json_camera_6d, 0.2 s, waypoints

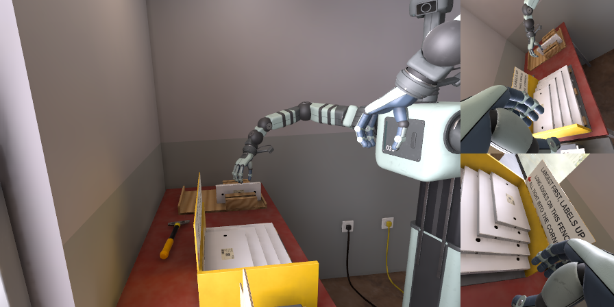R 64 112 1147, 3 99 11, -68 10 -73, 47, tips 12 10 104, 18 69 105, 3 69 105, -11 69 102. L 317 -21 551, 4 98 21, 57 15 -81, 36, tips 12 -15 104, 18 -64 105, 3 -64 105, -10 -64 102. Base. Camera 576, -4 -97 -22
{"right": {"position": [0.064, 0.112, 1.147], "rotation": [0.735, 0.053, -0.676, -0.677, 0.104, -0.728], "gripper": 0.047, "thumb": [0.012, 0.010, 0.104], "index": [0.018, 0.069, 0.105], "middle": [0.003, 0.069, 0.105], "ring": [-0.011, 0.069, 0.102]}, "left": {"position": [0.317, -0.021, 0.551], "rotation": [0.822, -0.155, 0.548, 0.568, 0.147, -0.810], "gripper": 0.036, "thumb": [0.012, -0.015, 0.104], "index": [0.018, -0.064, 0.105], "middle": [0.003, -0.064, 0.105], "ring": [-0.010, -0.064, 0.102]}, "base": [0.000, 0.000, 0.000]}

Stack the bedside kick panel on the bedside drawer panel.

{"right": {"position": [0.079, 0.104, 1.184], "rotation": [0.828, 0.006, -0.561, -0.555, 0.161, -0.816], "gripper": 0.046, "thumb": [0.012, 0.010, 0.105], "index": [0.018, 0.069, 0.105], "middle": [0.003, 0.068, 0.105], "ring": [-0.011, 0.069, 0.102]}, "left": {"position": [0.317, -0.021, 0.551], "rotation": [0.822, -0.155, 0.548, 0.568, 0.147, -0.810], "gripper": 0.036, "thumb": [0.012, -0.015, 0.104], "index": [0.018, -0.064, 0.105], "middle": [0.004, -0.064, 0.105], "ring": [-0.010, -0.064, 0.102]}, "base": [0.000, 0.000, 0.000]}
